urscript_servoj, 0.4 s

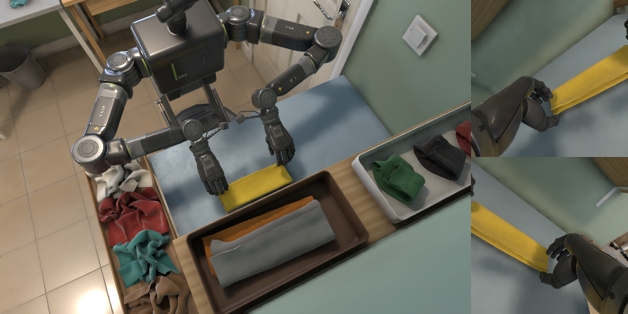R joints 102 38 -98 124 -144 83 -85, 520 -94 60, 27 3 -96, 96 -4 27, 40, tips 15 20 124, 21 75 125, 4 74 125, -13 74 122, -27 77 110. L joints 100 46 -97 125 35 -76 88, 527 127 60, 27 -4 -96, -96 2 -27, 40, tips 15 -19 124, 21 -74 126, 4 -74 125, -13 -74 121, -27 -76 109. Torso joints 191. Base. Camera 844 -173 1043, -36 16 -92, 46 89 -3
servoj([1.7737, 0.6608, -1.7082, 2.1626, -2.5189, 1.4485, -1.4818]) # right
rq_move(149) # right
set_thumb([0.015, 0.020, 0.124]) # right
set_index([0.021, 0.075, 0.125]) # right
set_middle([0.004, 0.074, 0.125]) # right
set_ring([-0.013, 0.074, 0.122]) # right
set_little([-0.027, 0.077, 0.110]) # right
servoj([1.7464, 0.7996, -1.6845, 2.1792, 0.6055, -1.3219, 1.5384]) # left
rq_move(149) # left
set_thumb([0.015, -0.019, 0.124]) # left
set_index([0.021, -0.074, 0.126]) # left
set_middle([0.004, -0.074, 0.125]) # left
set_ring([-0.013, -0.074, 0.121]) # left
set_little([-0.027, -0.076, 0.109]) # left
set_torso([0.191])
set_base([0.000, 0.000, 0.0000])

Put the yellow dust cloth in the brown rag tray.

servoj([1.7965, 0.6878, -1.6615, 2.1789, -2.4176, 1.4342, -1.4930]) # right
rq_move(148) # right
set_thumb([0.015, 0.019, 0.124]) # right
set_ring([-0.013, 0.075, 0.122]) # right
servoj([1.7750, 0.8177, -1.6402, 2.1964, 0.7230, -1.3179, 1.5198]) # left
rq_move(148) # left
set_middle([0.004, -0.075, 0.125]) # left
set_ring([-0.013, -0.075, 0.121]) # left
set_little([-0.027, -0.077, 0.109]) # left
set_base([0.000, 0.000, 0.0001])
